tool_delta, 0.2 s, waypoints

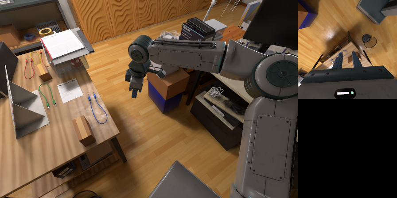R -62 499 410, -18 98 2, -6 1 -100, 29. Base. Head 42 53. Camera 1611, 0 80 60, 100 0 0

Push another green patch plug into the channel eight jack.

R500500500 B586508611
